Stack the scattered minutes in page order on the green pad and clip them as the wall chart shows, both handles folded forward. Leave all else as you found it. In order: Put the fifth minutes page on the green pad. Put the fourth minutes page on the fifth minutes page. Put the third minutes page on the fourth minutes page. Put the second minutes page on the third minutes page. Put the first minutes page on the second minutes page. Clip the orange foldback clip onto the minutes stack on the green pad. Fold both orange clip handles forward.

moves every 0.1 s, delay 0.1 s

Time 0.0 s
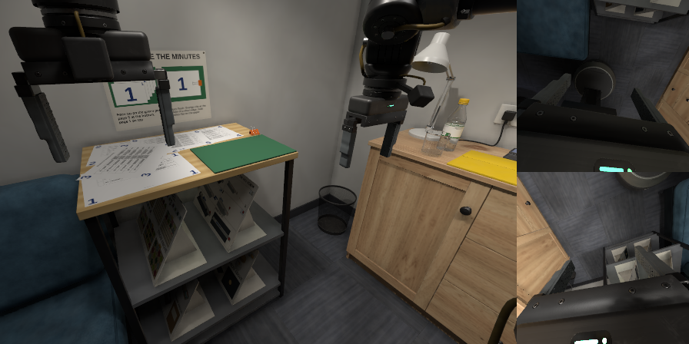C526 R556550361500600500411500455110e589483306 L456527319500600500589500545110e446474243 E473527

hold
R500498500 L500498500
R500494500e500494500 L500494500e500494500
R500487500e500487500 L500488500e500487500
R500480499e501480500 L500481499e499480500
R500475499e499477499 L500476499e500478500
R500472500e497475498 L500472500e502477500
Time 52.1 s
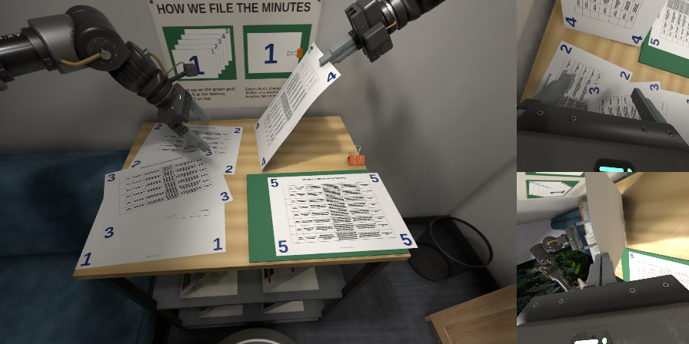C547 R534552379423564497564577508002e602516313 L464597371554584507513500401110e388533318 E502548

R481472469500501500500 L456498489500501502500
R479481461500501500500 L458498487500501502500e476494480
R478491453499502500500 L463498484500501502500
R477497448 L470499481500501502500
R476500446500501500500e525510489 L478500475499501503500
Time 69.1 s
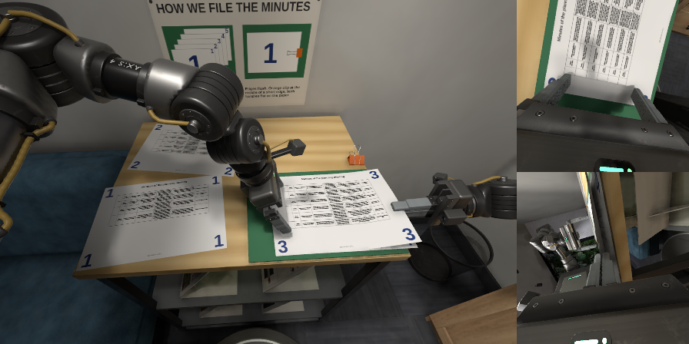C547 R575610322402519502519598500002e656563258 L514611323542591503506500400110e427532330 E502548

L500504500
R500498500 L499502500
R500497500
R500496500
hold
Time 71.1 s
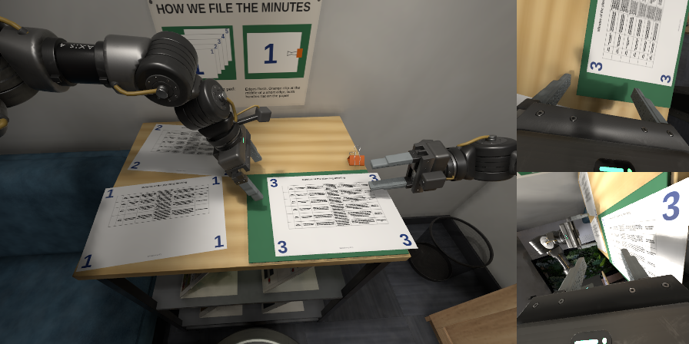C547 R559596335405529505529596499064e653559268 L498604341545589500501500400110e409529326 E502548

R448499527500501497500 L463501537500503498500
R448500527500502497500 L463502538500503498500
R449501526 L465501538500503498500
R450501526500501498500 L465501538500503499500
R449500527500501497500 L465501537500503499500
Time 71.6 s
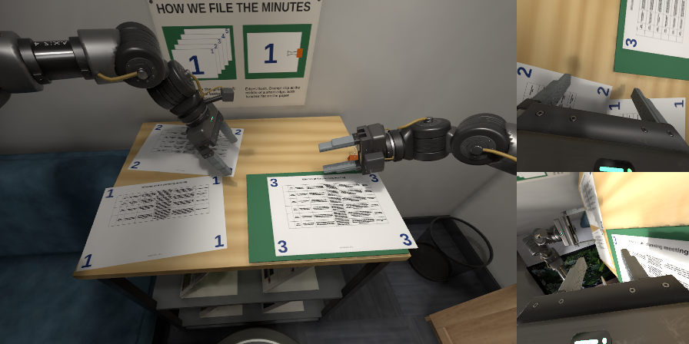C547 R534596348406533506533594498064e641562289 L481604359548587497495499400110e399532323 E502548

R449500528e462496540 L467504535501502499500
R448500527500502497500e460497537 L470508531501502498500
R449500527e457498536 L480519521
R450500526500501497500 L491526510
R449501527500501497500 L498525502
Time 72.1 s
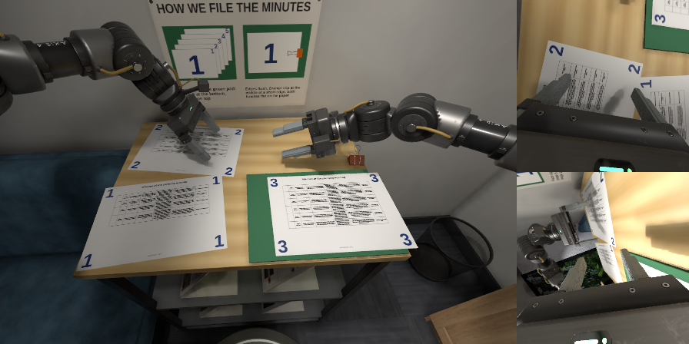C547 R509595361407537507537593497064e622561309 L467609373550586495491500400110e398534323 E502548

R450501526 L500515501
R456505522500501498500 L500508500
R464512518500501498500 L500505499
R476524512 L500504499
R487531506
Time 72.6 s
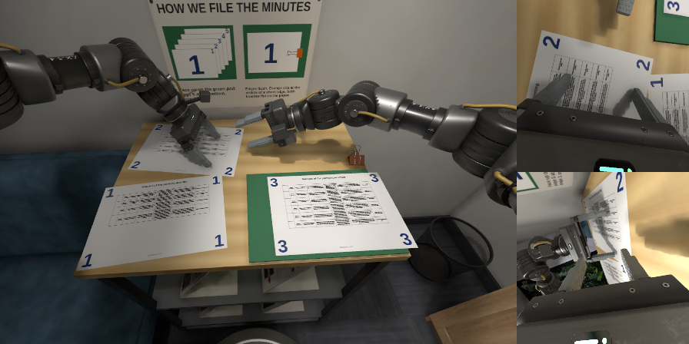C547 R488598372409541507541591496064e599561322 L467615374550586496491500400110e399538324 E502548

R496525502
hold
hold
R500500500
L500504499500500501490
L500504499500500501490
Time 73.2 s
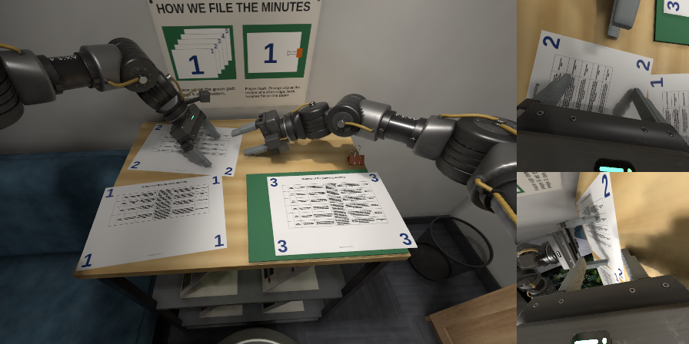C547 R486606373409541508541591496064e595566323 L467615374550586496491500400110e399538324 E502548

L500504499500500500490
L500504500500500500496
hold
hold
hold
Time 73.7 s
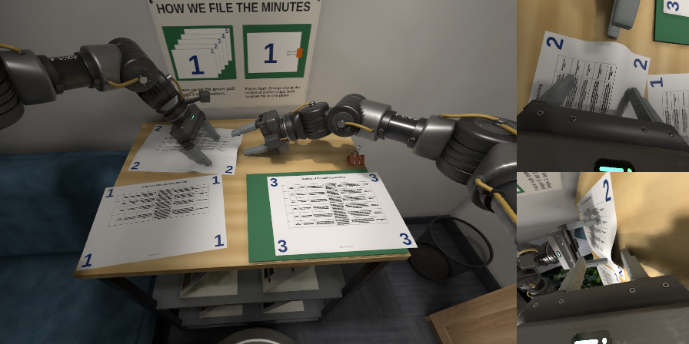C547 R486606373409541508541591496064e595566323 L467615374550586496491500400096e399538325 E502548

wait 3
R495501496
R491501492
R486500493
R484500498
R483500501
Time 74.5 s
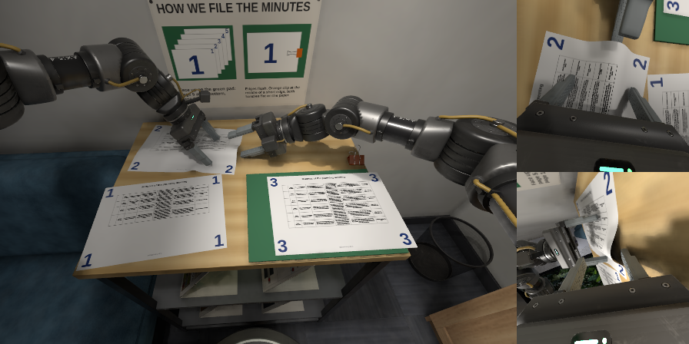C547 R483606370409541508541591496064e594567323 L467615374550586496491500400096e399538325 E502548

R485501502 L500503500
R489500502 L500498500
R493500501500500500460 L498491500500500501514
R497500501500500500460 L488480501500500500500
R499499500500500500460 L476471501e489478491
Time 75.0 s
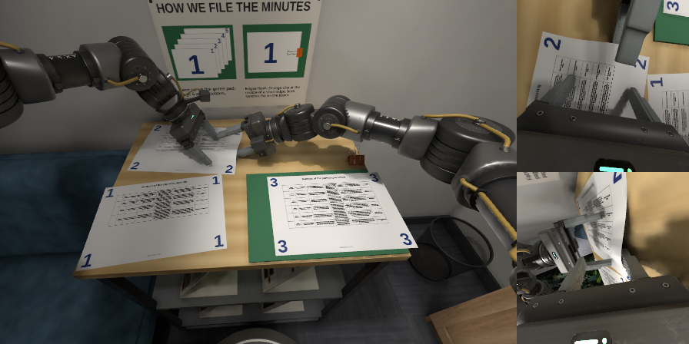C547 R476606370409541508541591496064e588567324 L467614374550587495491500400102e399537324 E502548

R500499499500500500460 L462470503
R500500499500500500462 L453474504
R500501500 L447481505
L448486505
L465492503
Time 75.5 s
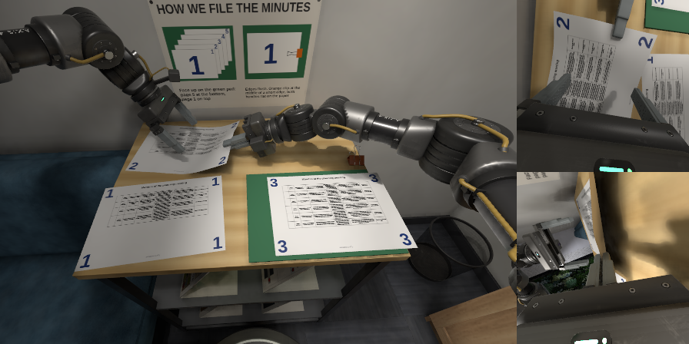C547 R476606371409541508541591496002e588567324 L449601376550586496491500400110e391529318 E502548

L485496501
hold
hold
hold
hold
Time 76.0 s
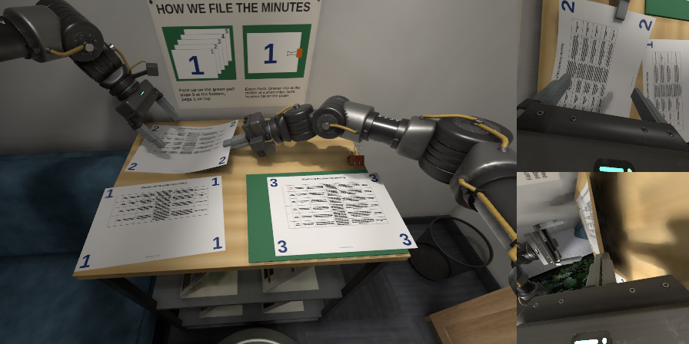C547 R476606371409541508541591496002e588567324 L439599376550586495491500400110e388527317 E502548

R497478500500500493500 L497498491500499501500
R494457501499500486500 L494496483500497502500
R491441500499500481500 L492494479500496502500
R490444497499499481500e468427504 L492494480500496502500
R492442498499499486500e473433498 L495495482500496502500
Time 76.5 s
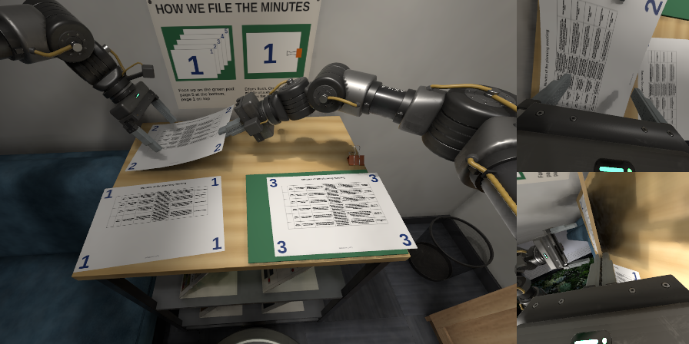C547 R474593371416553507553584495002e583552326 L438598371548587497495500400110e383526313 E502548

R493442499499499492500 L499497482500497502500
R494441497499499497500 L500498479500498502500e485497486
R493440495500498499500 L501497477500498501500
R493441493 L502498475
R495444491500498500500 L503499474500499501500
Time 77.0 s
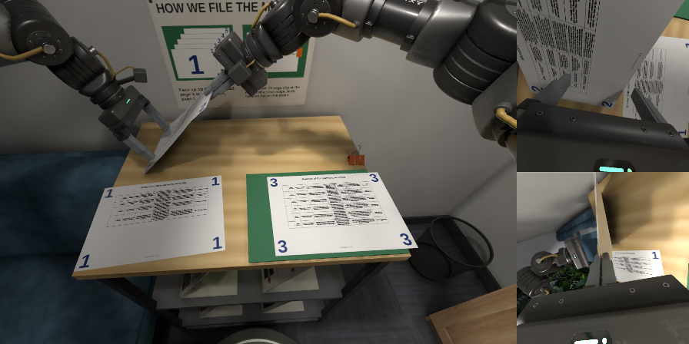C547 R471564370424564505564577496002e573525324 L436596362546589500500500400110e375525306 E502548

R500453486500498500500 L504500472
R508463479500498500500 L506500471500499501500
R517474469500498500500 L507500472
R525484461500497500500 L507500474499499500500
R531494455500497500500 L506501476499499501500
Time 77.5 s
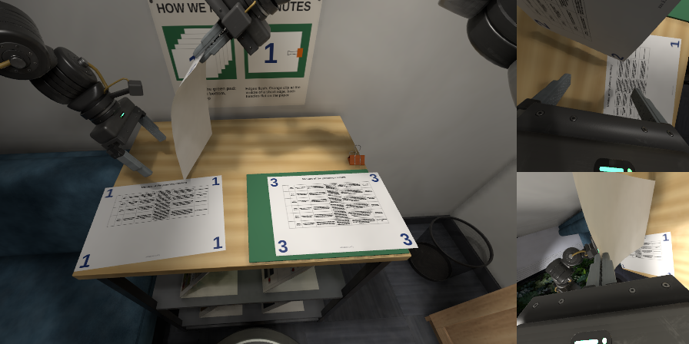C547 R472543361424564503564576498002e575513319 L439596348545590501502500400110e368526299 E502548

R534499452499496500500 L506501476e492498491
R535501449499496500500 L505501476500499501500
R535501448500496500500e546504485 L505500476
R534501447500496500500e546503482 L506500476500499500500
R534501449499496500500e542504481 L506500476500499500500
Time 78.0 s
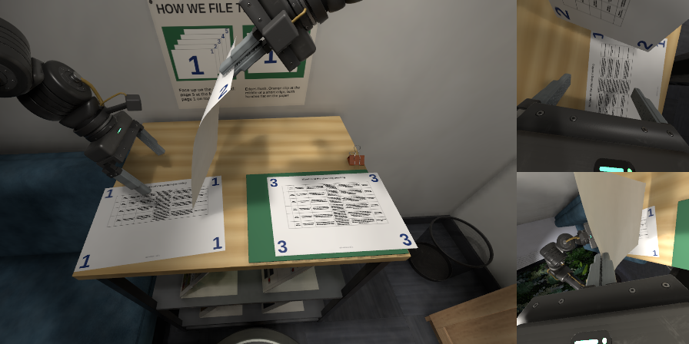C547 R488541338423564500564577501002e598515314 L441597337543590502503500400110e364527295 E502548

R536503454499496499500 L506501476500499501500
R540506460 L505501476499499501500
R546511474500498500500 L505500476
R552517488 L508500477500499500500
R556520498 L524502485
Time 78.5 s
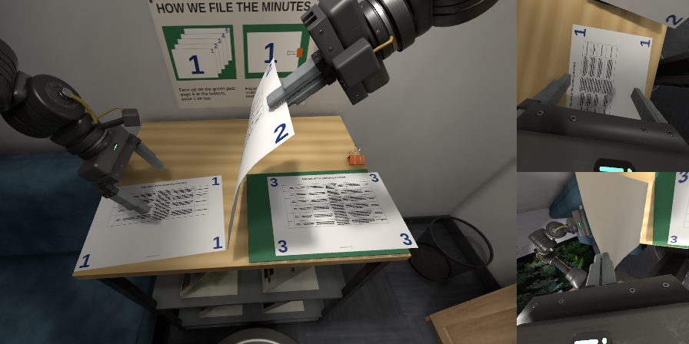C547 R507543317424564497564577504002e619518304 L444597325543590502505500400110e361527292 E502548

R557522502 L541505495e529489530
R556524504 L552506500
R556528504 L555506501
R553531503 L554505501
R550534502e527520465 L554505501500500500500
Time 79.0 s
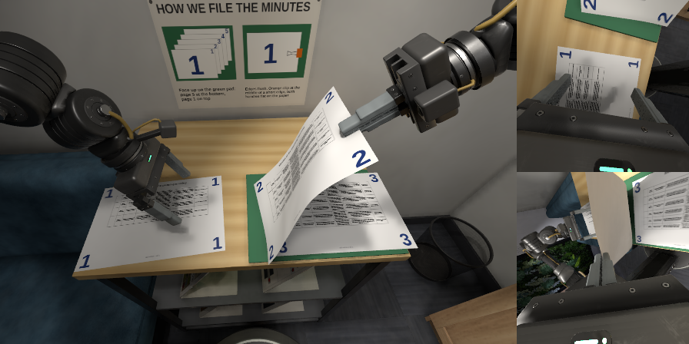C547 R533554318423564496564577504002e639531288 L462599321542591502506500400110e374523304 E502548

R546537502500500500500 L553505501
R544541503500500502500 L553506500e554495529
R542544503499500503500 L553505500e553497524
R539544502499500504500 L551506501e552500521
R535545502500500507500 L548506501e550501517
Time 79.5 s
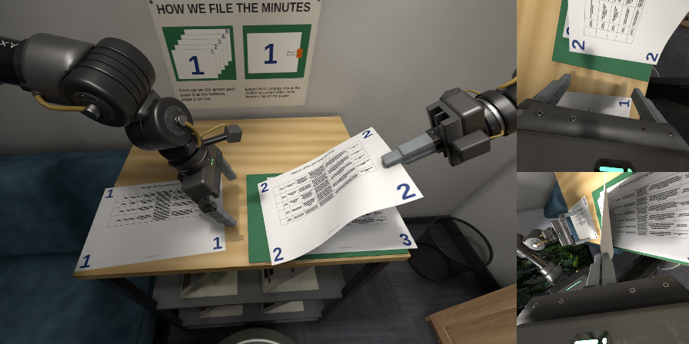C547 R556573319421562495562579504002e651542272 L489602322542591502506500400110e400521320 E502548

R531545502500500510500 L543507501
R527546502500500513500 L538508501
R523544501499500515500 L532508502
R517541501499500517500 L520505501
R513536501499501518500 L508502500
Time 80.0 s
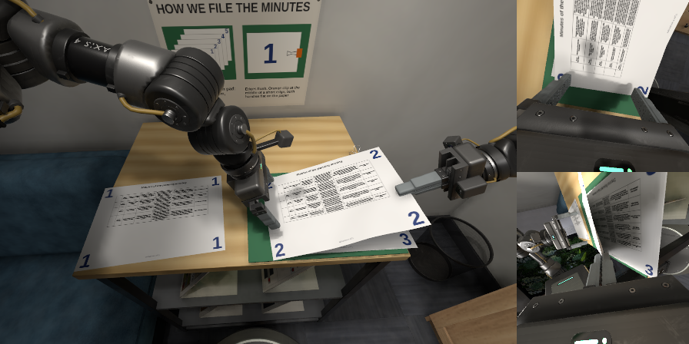C547 R571595320412547494546588503002e656554261 L509605322542591502506500400110e422523327 E502548

R508532501499501518500 L500500500
R505529500499501518500
R503519499500500512500
hold
R500500500500500501500
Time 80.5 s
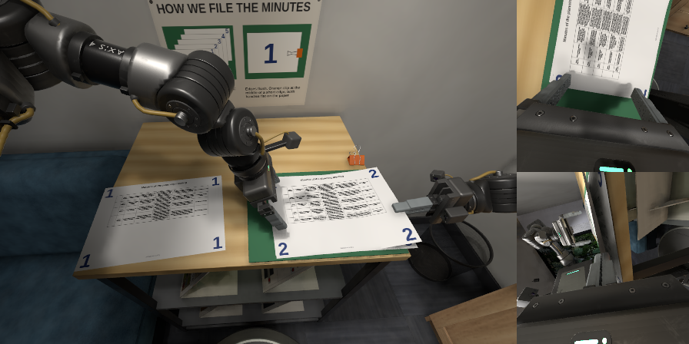C547 R576610320402520494520598501002e655564261 L511606323542591502506500400110e424524327 E502548

hold
hold
hold
R500500500500501500500 L504506500
L508512500
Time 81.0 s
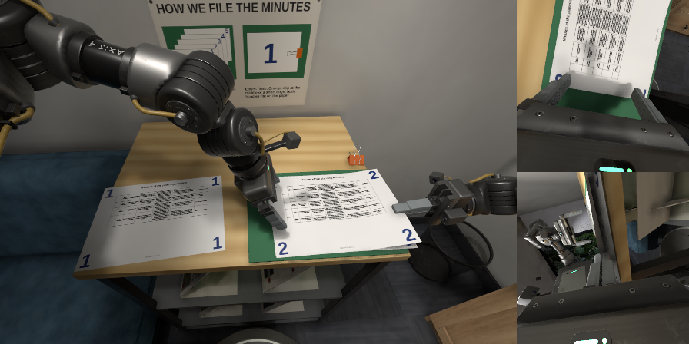C547 R576610320402519494519598501002e655564261 L511606323542591502506500400110e424524328 E502548

R500500499500502500500 L510517500
L510516501
L506513500
R500499500500501500516 L502508500
R500498500 L499504500
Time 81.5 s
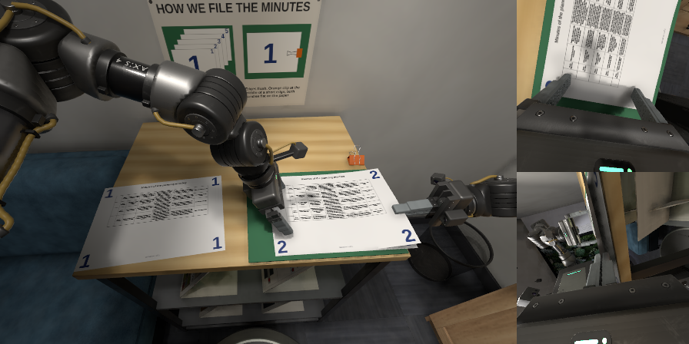C547 R576610320402519496519598501002e655564260 L515613323542591502506500400110e428529330 E502548

R500496500 L499502500
R500497500
R500496500
hold
R500498500
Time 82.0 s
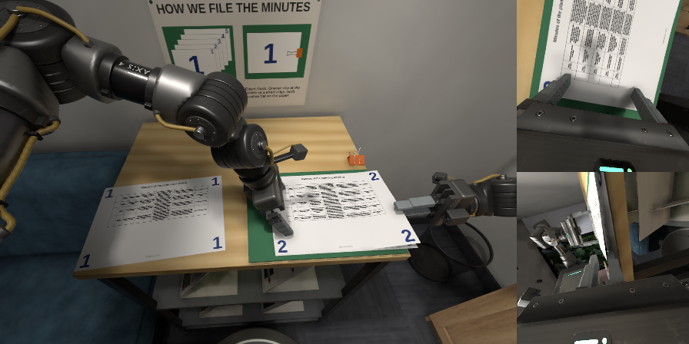C547 R576609320402519497519598500018e656563259 L515613323542591502506500400110e428530330 E502548

hold
hold
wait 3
R517500501
R531497502500499500540 L499499500
R522481502500498497540 L498486500e498485496
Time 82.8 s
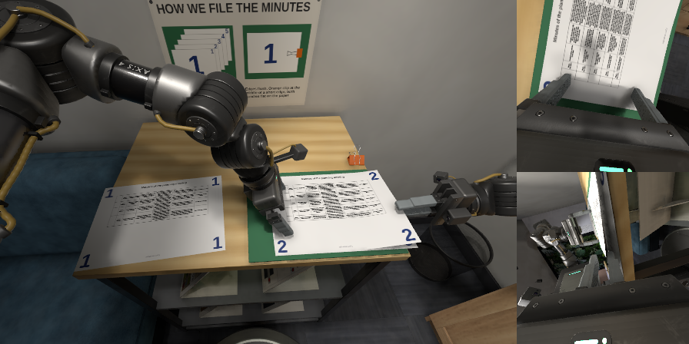C547 R577608320402519497519598501018e656563259 L515613323542591502506500400110e429530330 E502548

R497465501501496494540 L494472500
R471463501501496493539 L482471500500499499500
R456474502501497495500e497492513 L468481500500498498500
R447488503500498496500 L458493501500497498500
R443496504500498497500 L454498502500498498500
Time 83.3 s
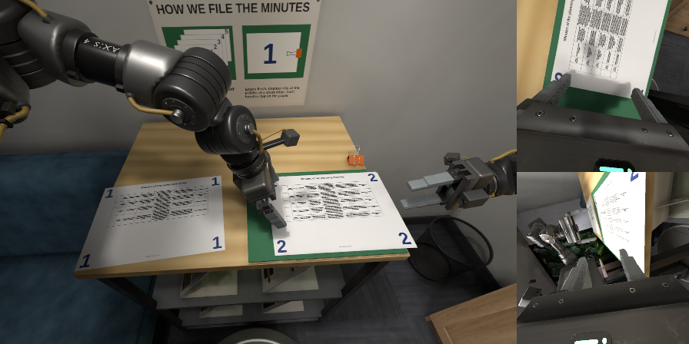C547 R574597321404527492526596503064e656558260 L509604323543590503507500400110e420523327 E502548

R440500504500499498500 L452501501500498498500
R440500504500499498500 L452501500500498498500e445506482
R439499504501499498500 L451501500500497498500e446506478
R440500504500499497500 L451501500500497498500e448508475
R440501504500499497500 L451501500500497498500e447510471
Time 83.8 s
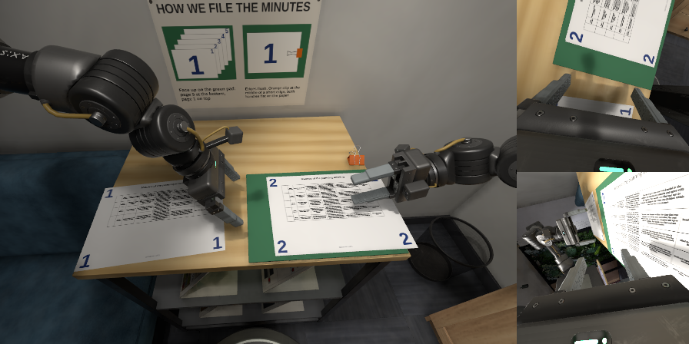C547 R546595323406531490531595504064e650561275 L486604323546588505511500401110e395525319 E502548

R440500504500499497500 L453502500500498498500e450511469
R439500504501499498500 L456505501500498498500e455513469
R439500504501499498500 L462509501500498498500
R440501504501499497500 L476519500
R441501504500499497500e455501542 L489526500
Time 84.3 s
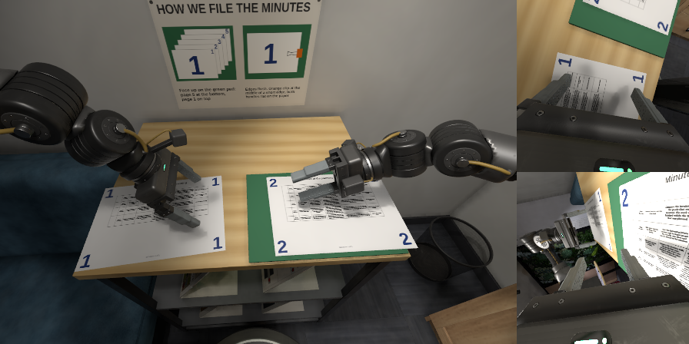C547 R517596325407535488535594505064e635565297 L464606323549587508516500401110e371531305 E502548

R441500504500499497500e451500540 L497524500
R442501504500499498500e450499536 L500515500
R446504503501499498500 L500507500
R455511503501499498500 L500506499
R470523502
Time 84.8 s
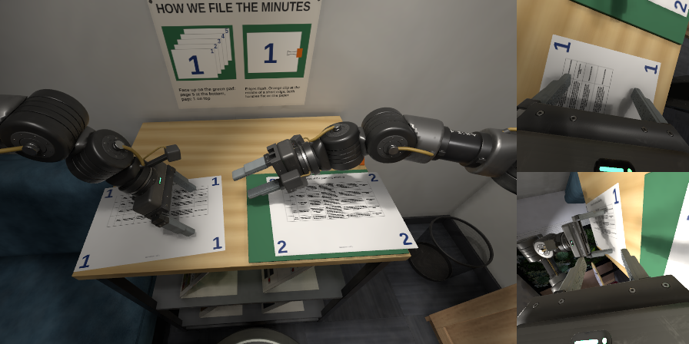C547 R488596326409539485539592506064e611565315 L461615323550586508516500401110e369538304 E502548

R483532501
R494525500
R499511500
hold
hold
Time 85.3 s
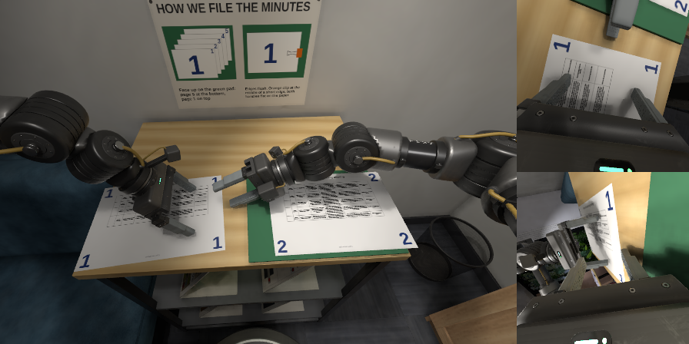C547 R479606327410540485540592507064e602571319 L461615323550586508516500401110e368538304 E502548

L500503500500500501490
L500503500500500501490
L500503500500500501490
L500503500500499500496
hold
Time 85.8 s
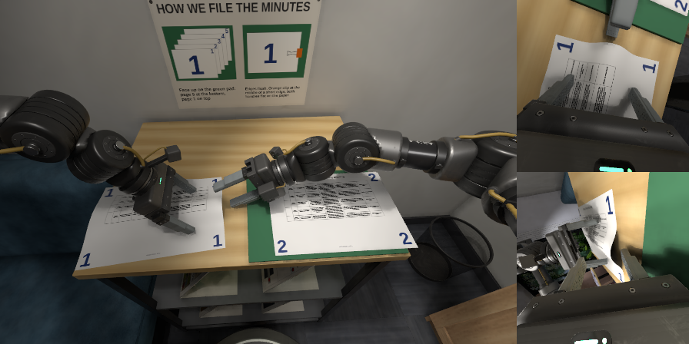C547 R479606327410540485540591507064e603571319 L461615323550587508516500401100e369538304 E502548

hold
L500503500500500501500
hold
hold
R496500497
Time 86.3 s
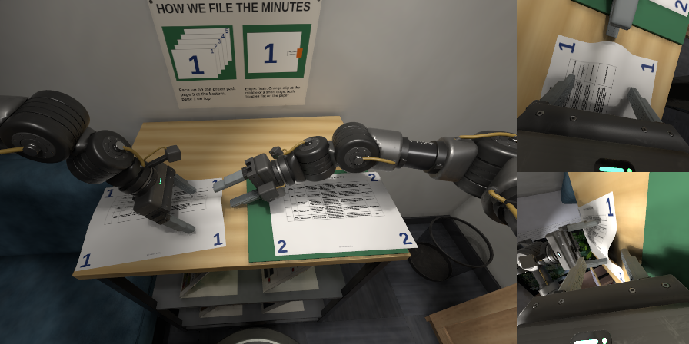C547 R479606327410540485540591507064e603571318 L461615323550586508516500401096e369538304 E502548

R493500494
R488500493
R485500495
R483500497
R485500498
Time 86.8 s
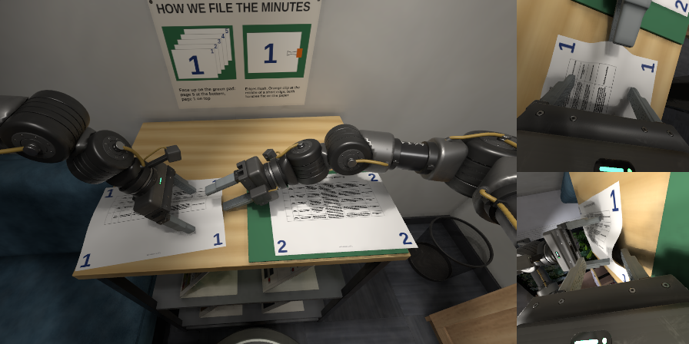C547 R475606324410540485540591507064e599572320 L461615323550587508516500401096e369538304 E502548

R489500499 L500498500
R493501499500500500460 L498491500500500500514
R497500500500500500460 L488479499
R499500499500500500460 L476471496
R500499499500500500460 L462470493e470487460
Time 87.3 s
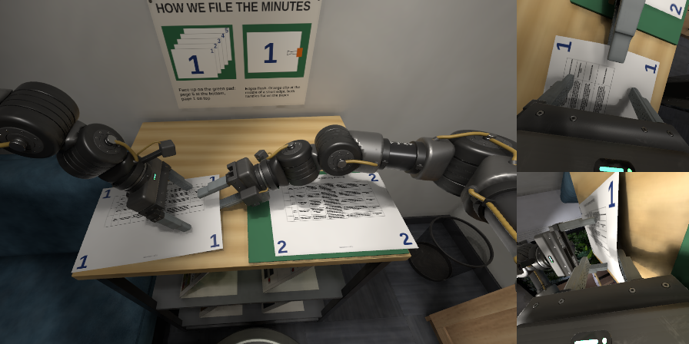C548 R471606324410540485540591507044e595573321 L458609323550586508516500401108e367536302 E502548

R499500499500500500464 L454475492e467492453
R500500500 L448481492
L449486492
L465492494
hold
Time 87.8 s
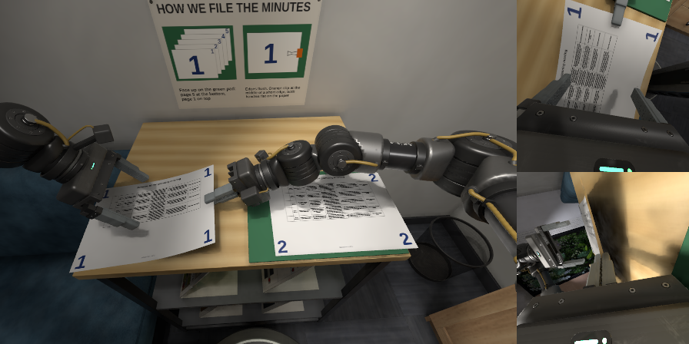C547 R471606324410540485540591507002e595573321 L436599319550586508516500401110e352535280 E502548

L498500500
hold
hold
hold
L500500499
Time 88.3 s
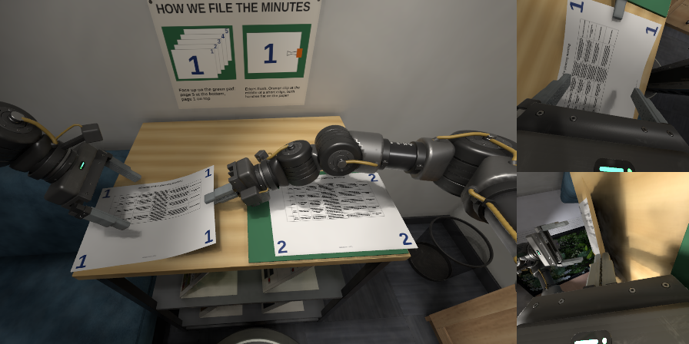C547 R471606324410540485540591507002e595573321 L434599319550586508516500401110e350536276 E502548

hold
hold
R497479499501500493500 L500498500500501501500
R493458499502500486500 L499496500
R491443499504501481500 L499495499500502502500
